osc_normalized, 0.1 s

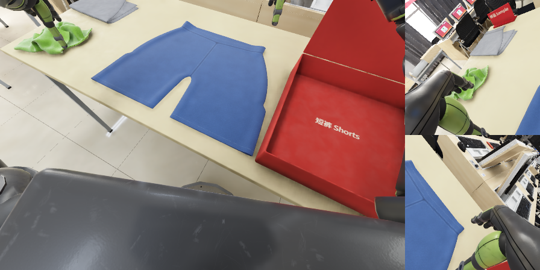R 615 -112 201, 0 0 -100, 100 0 0, 91, tips 15 -7 125, 21 97 127, 4 101 125, -12 102 122, -28 100 104. L 496 497 162, 16 14 -98, -81 -54 -22, 90, tips 15 6 125, 21 -97 127, 4 -101 125, -12 -102 122, -28 -100 105. Base. Head 9 63. Camera 84 11 429, 45 7 -89, 15 -99 0

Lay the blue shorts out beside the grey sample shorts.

[0.009, -0.007, -0.019, 0.000, 0.000, 0.000, -0.84, 0.000, 0.026, 0.008, 0.000, 0.000, 0.000, 0.000, 0.000, 0.000, 0.000, 0.000, 0.000, 0.001, 0.000, 0.007, -0.010, -0.119, 0.009, -0.016, 0.019, -0.062, -0.83, 0.000, -0.027, 0.008, 0.000, 0.000, 0.000, 0.000, 0.000, 0.000, 0.000, 0.000, 0.000, 0.000, 0.000, 0.000, 0.000, 0.000, 0.000, 0.000, 0.000]
